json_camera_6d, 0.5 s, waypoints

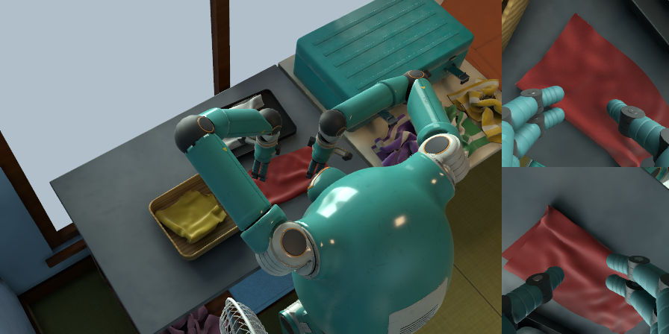R 196 1 1856, -9 50 86, -35 79 -50, 39, tips 0 -29 145, 12 28 147, -12 27 147. L 40 2 1850, -3 52 85, 36 -79 49, 40, tips 0 29 145, 12 -28 147, -12 -28 147. Base. Camera 2466, 2 -52 -85
{"right": {"position": [0.196, 0.001, 1.856], "rotation": [0.932, 0.347, -0.102, -0.349, 0.792, -0.501], "gripper": 0.039, "thumb": [0.000, -0.029, 0.145], "index": [0.012, 0.028, 0.147], "middle": [-0.012, 0.027, 0.147]}, "left": {"position": [0.040, 0.002, 1.850], "rotation": [-0.934, -0.320, 0.159, 0.356, -0.793, 0.494], "gripper": 0.040, "thumb": [0.000, 0.029, 0.145], "index": [0.012, -0.028, 0.147], "middle": [-0.012, -0.028, 0.147]}, "base": [0.000, 0.000, 0.000]}

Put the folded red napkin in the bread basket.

{"right": {"position": [0.144, 0.039, 1.874], "rotation": [0.564, 0.721, -0.404, -0.825, 0.462, -0.326], "gripper": 0.039, "thumb": [0.000, -0.029, 0.145], "index": [0.012, 0.028, 0.146], "middle": [-0.012, 0.028, 0.147]}, "left": {"position": [0.078, -0.025, 1.913], "rotation": [-0.559, -0.716, 0.417, 0.828, -0.462, 0.317], "gripper": 0.040, "thumb": [0.000, 0.029, 0.145], "index": [0.012, -0.028, 0.146], "middle": [-0.012, -0.028, 0.146]}, "base": [0.000, 0.000, 0.000]}
